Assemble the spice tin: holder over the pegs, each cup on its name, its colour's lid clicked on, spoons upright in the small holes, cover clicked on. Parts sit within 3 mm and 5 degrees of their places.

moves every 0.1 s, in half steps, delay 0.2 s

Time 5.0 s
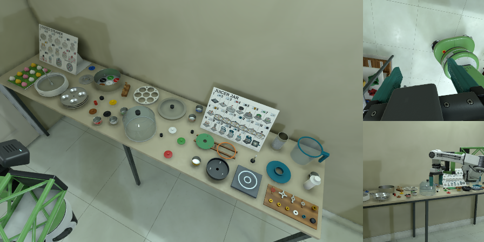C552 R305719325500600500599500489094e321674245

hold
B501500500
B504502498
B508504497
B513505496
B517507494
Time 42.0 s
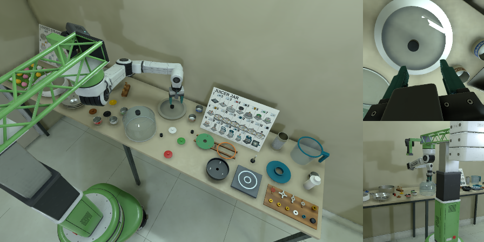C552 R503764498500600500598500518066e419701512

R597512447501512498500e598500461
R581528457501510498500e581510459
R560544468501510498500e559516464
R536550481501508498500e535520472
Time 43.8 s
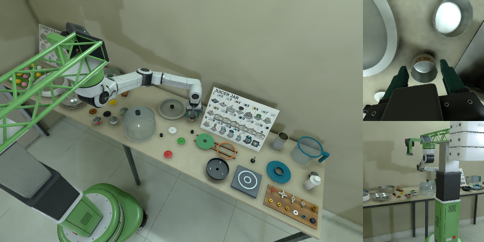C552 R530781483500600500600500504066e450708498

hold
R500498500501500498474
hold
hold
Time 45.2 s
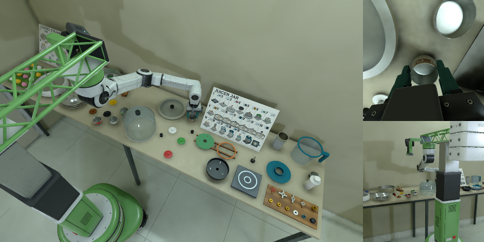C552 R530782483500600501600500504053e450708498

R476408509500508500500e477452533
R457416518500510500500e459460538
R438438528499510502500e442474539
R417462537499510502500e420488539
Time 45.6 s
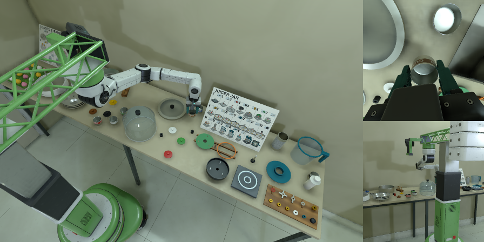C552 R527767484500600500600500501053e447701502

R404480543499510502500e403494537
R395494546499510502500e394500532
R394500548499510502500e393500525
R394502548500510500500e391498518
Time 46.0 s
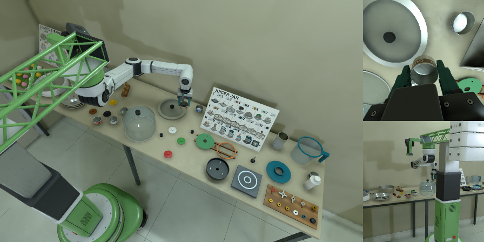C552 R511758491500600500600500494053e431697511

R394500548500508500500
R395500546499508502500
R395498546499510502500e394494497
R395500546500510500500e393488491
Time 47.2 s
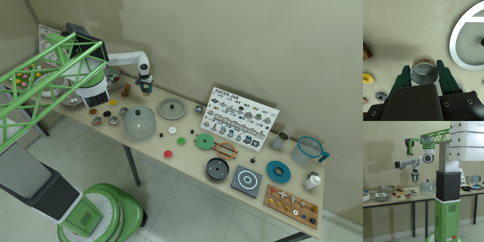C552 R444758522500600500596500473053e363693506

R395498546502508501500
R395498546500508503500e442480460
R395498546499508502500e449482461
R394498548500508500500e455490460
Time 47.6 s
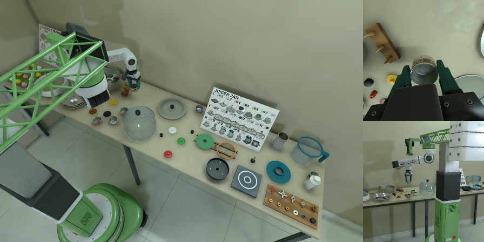C552 R422758532500600500594500467053e347691497

R395500549500510500500e459488464
R397500548502510501500
R395498546502508501500
R395498546500508500500
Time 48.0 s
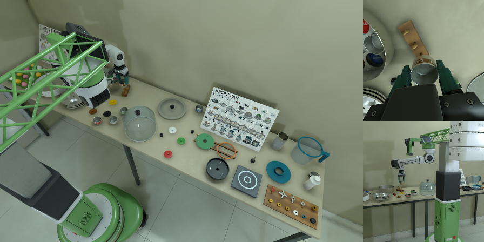C552 R399758542500600499592500461053e337688489

R395500546500510500500e485490484
R395500546502510501500
R395498546502510501500
R398502546500508500500
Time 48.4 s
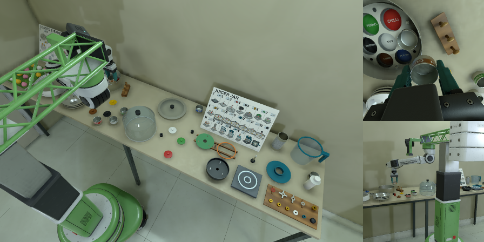C552 R377758552500600499589499454053e333687484

R406508543502508501500e506502508
R430514531502508501500e508502509
R456518520502506501500
R481514510
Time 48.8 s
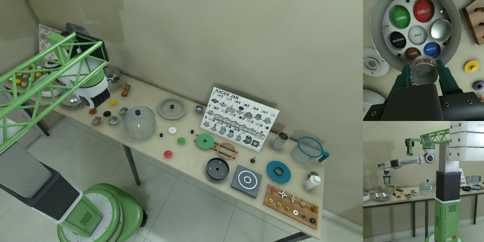C552 R356759562500600499586499449053e333687484

hold
hold
hold
hold
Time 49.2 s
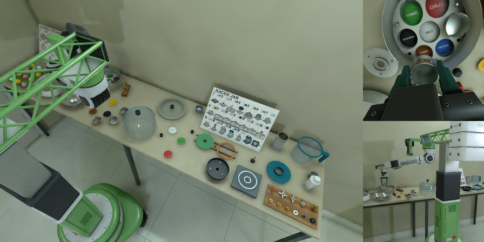C552 R350761565500600500584500446053e334688485

R501516498
R503534500
R502552501
R500556500
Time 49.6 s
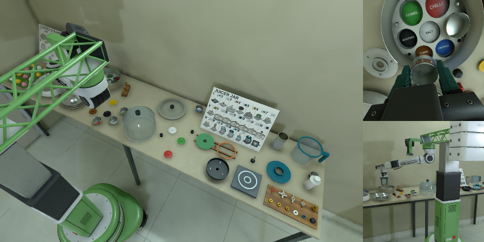C552 R350764564500600500584500446053e334689485

R501550498
R500534500
R502516501
R500504500
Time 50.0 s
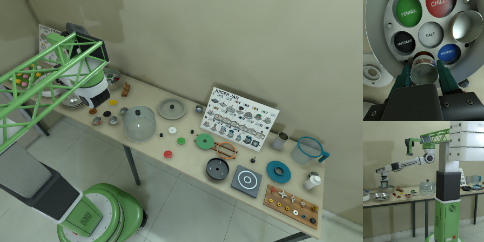C552 R350774564500600500584500446053e336695486

hold
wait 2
R500502500
R500506500500502497500
R502510501
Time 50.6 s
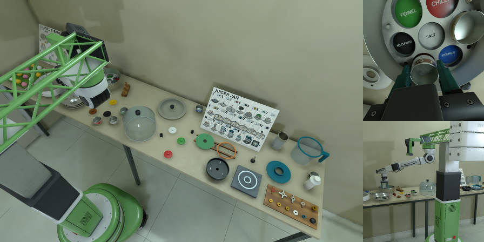C552 R350776565500600500584500446053e337697486

R500514500e505502504
R500522500
R500524500
R501516498
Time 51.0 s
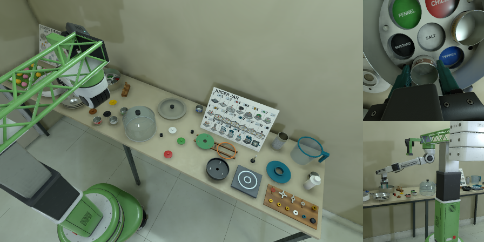C552 R350778565501600500584499446053e338698486

R500504500
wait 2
R500500500500500500510
R500500500500500500506
hold
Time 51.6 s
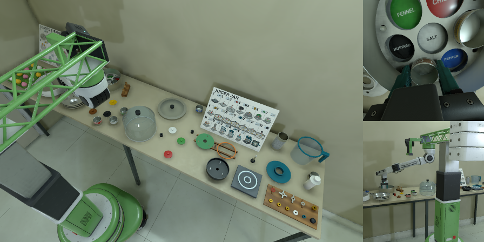C552 R350781565501600500584499446053e339699486

hold
hold
hold
hold
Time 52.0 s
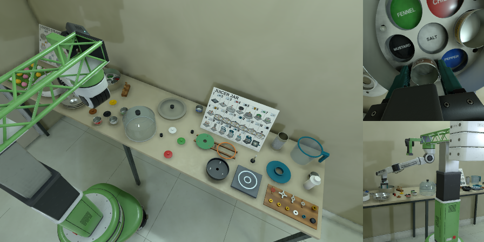C552 R350781565501600500584499446059e339699487

hold
R500476500502500501500
R500450500
R501436498
R507438498500500500461
R528450493e489470498
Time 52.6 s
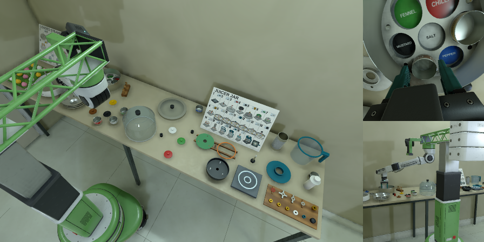C552 R350775565500600501584500446059e337697486

R551462484e490474496
R576476474501500498500e491486495
R593486470e497496497
R603494468501500498500e505504504
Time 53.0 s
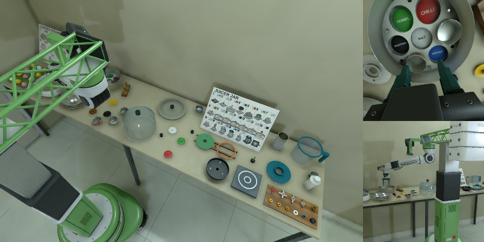C552 R356766563500600501584501446056e334691485

R607498469501500498500e512504513
R607500469e517504517
R606500468501500498500e521504521
R607500466e524504524
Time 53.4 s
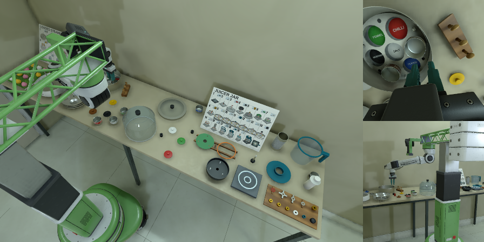C552 R380764556501600503584501446020e335691485

R606500468501500498500e529506528
R606500468501500498500e535510530
R606498468501500496500e542510534
R606498468e546510535
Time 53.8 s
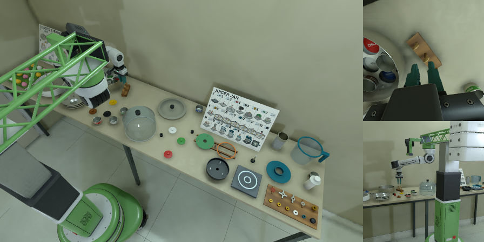C552 R402764549501600504584501446020e340691491

R604500466501500498500e554510539
R606498468e558506540
R606498468501500498500e564508540
R606500468e568508538
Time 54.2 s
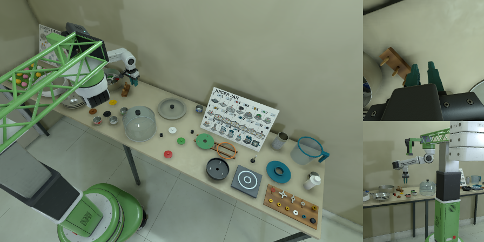C552 R424764542503600505584500446020e350693498

R604500466503500497500e570510535
R606498468e579508535
R606498468e581508532
R606498468503502500500e587506528
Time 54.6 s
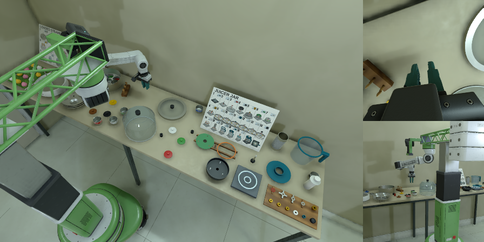C552 R447764535504600506584500446020e364695507

R604500466e588506524
R604500466503500497500e592506520
R606500468e593504515
R606498468
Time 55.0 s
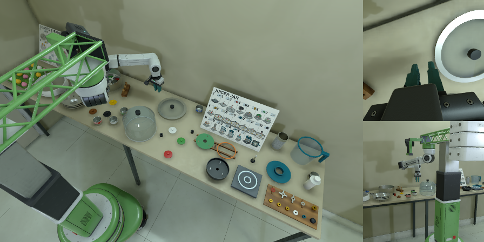C552 R469764528504600507584501446020e383696513

R606498468501500498500
R604498466504500498500
R604498469e602496493
R604500469e601494488
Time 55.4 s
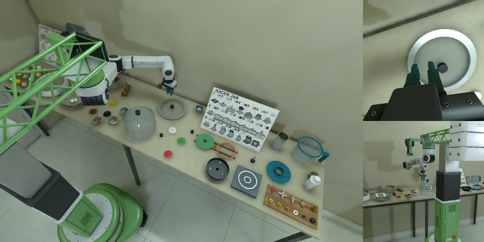C552 R492764521505600508584500446020e404697515

R606498468503500497500e601494482
R604498466e599496475
R606498468503500497500e600494468
R601500469e597494463
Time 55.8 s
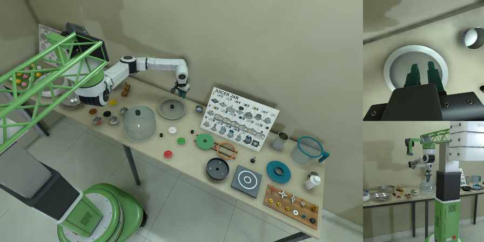C552 R514764514506599510584500446020e426697512

R593500470
R572498478503500497500
R550498485
R524500494
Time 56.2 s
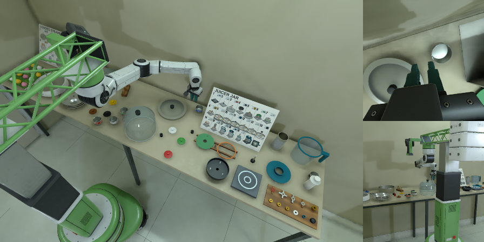C552 R535764508507599511584500446020e447696504

R508500497
hold
hold
hold
hold
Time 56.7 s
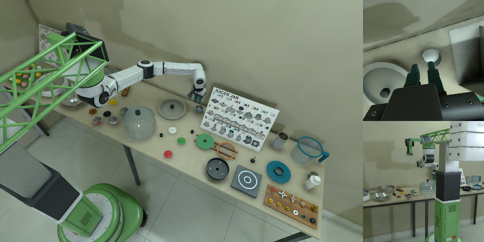C552 R539764506508599512584500446020e453695501

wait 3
R497514500
R496530499
R496542499500500503500
R497544500
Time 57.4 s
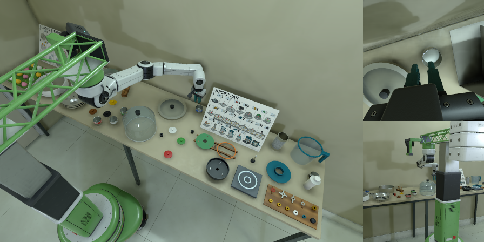C552 R539766507508599512584500446020e453696501

R498540499
R499528502
R500514500
hold
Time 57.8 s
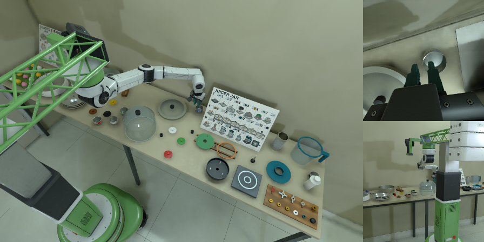C552 R538775507507599512584501446020e453701499

hold
R501512498501500498500e500500500
R501524498500500497500e500506497
R500528500
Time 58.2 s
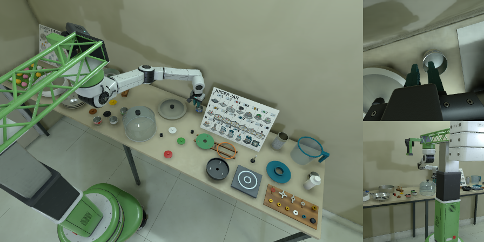C552 R539776507507599512584501446020e453702498

R500524500
hold
R500504500
hold
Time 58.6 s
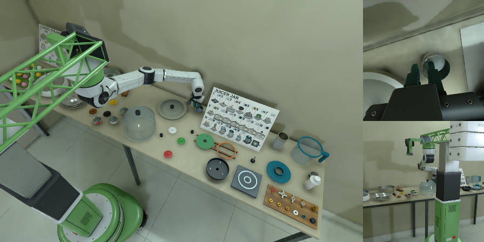C552 R539782507508599512584500446020e454704497

R500500500500500500480
hold
hold
hold
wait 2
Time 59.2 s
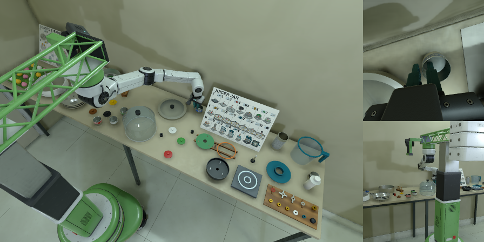C552 R539782507508599512584500446011e454704497

hold
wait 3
R501472498
R498444499500502500500
R489418504500506500500
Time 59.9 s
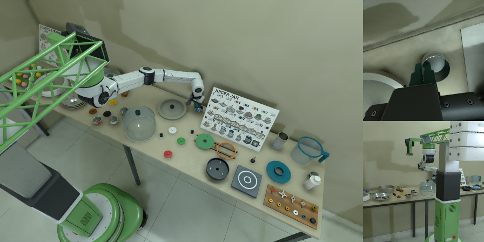C552 R539782507508599512584500446006e454704497

R475408507500510500500e467454538
R453418514500512500500
R432438520500512503500
R412464527499512502500
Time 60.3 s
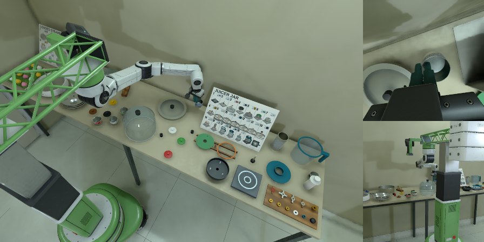C552 R535764507509599512581499442006e449697502

R399484531499512502500e396498539
R389496536500512500500e386496536
R389498536500512500500
R387500534499510502500
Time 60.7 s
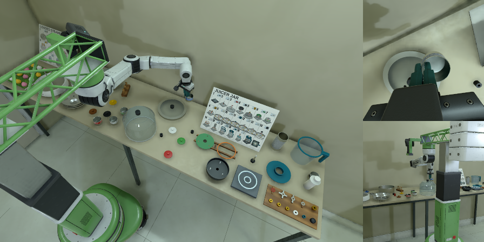C552 R516758513510599511576500435006e431694511

R389502533499510502500
R389502533499510502500e390496504
R390500534499510502500
R390498534499512502500
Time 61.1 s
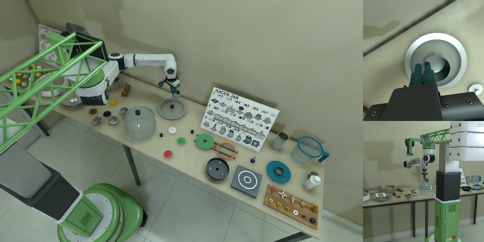C552 R493758521511599510570500429006e407695516

R390500534500512500500e393496483
R390500534500510500500e395492477
R390500534500510500500e398492471
R390500534499510502500
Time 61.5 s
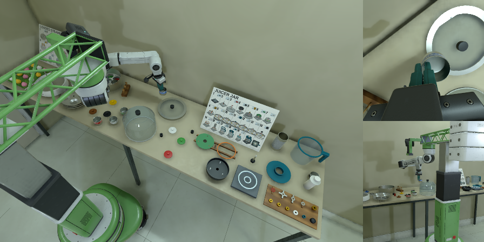C552 R469758528511599509564500423006e384694514

R390498534500510500500
R390498534500510500500
R390500534502512501500e419490456
R390500534500512503500e431488458
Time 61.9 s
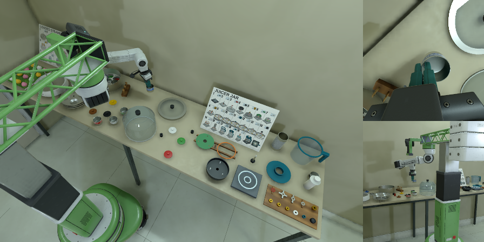C552 R446758535512599508558500419006e363693507

R390500534499510502500e433488455
R390500534500510500500e436490452
R390498534500510500500
R390498534500510500500
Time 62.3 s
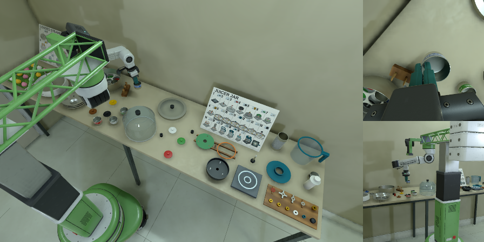C552 R423758543512599507551500414006e347691497

R390500534500510500500
R392500533500510500500e465494464
R392500533502512501500e471492469
R390500534502512501500e477494475
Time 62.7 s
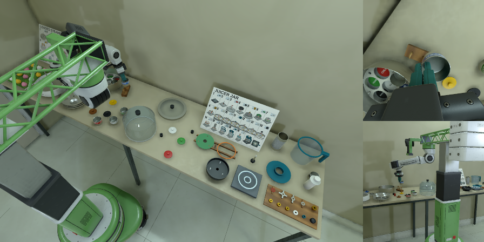C552 R399758550513599506545500410006e336691487

R390500534500510500500e482496479
R394502532500510500500
R401506530502510501500
R425512522502508501500
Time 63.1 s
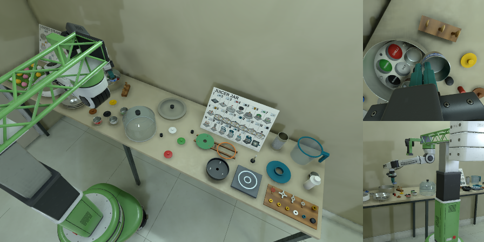C552 R376758557514599505537500407006e331689482

R451516513502506501500
R478512507
hold
hold
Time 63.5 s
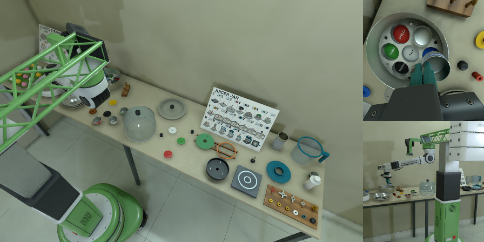C552 R362761561513599505532500405007e330691480

hold
hold
R500516500498500499500
R498534499
R501550498e509520505
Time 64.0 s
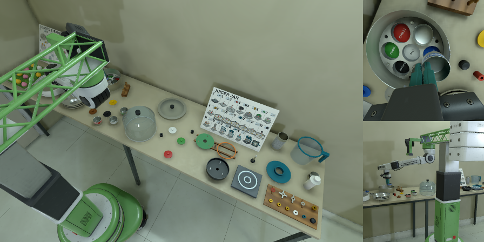C552 R362761562513599505532501405006e331691480

R501554498
R501548498
R500534500
R500516500
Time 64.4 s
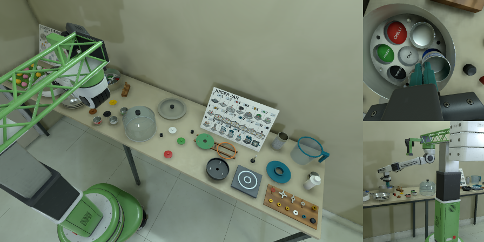C552 R362772561514599504532500405007e332696481

hold
hold
R498500499499502502500
R498504499
R500510500
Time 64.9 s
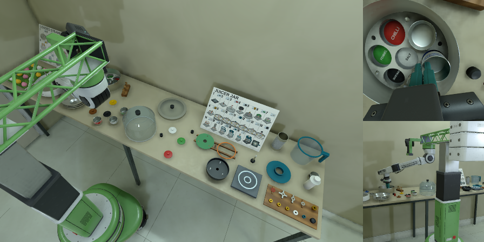C552 R362775562514599505532500405006e333699481

R500516500
R500522500
R501524498
R501516498
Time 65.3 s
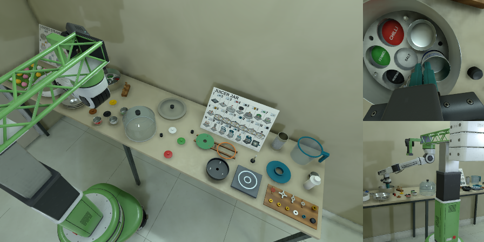C552 R361777562513599504531500405006e334700481

hold
hold
R500500500500500500510
R500500500500500500507
hold
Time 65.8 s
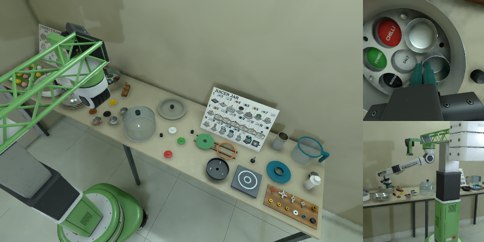C552 R362781561513599504531500405006e335702481

R500498500
hold
hold
hold
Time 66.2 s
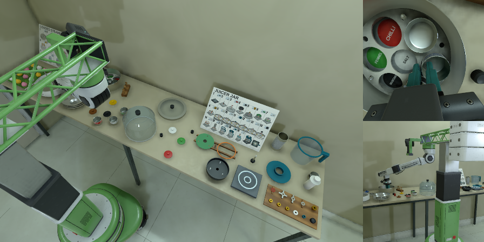C552 R362781561513599504531500405013e335702482

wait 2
R500480500
R500458500
R500438500e484464494
R501432498e484460497
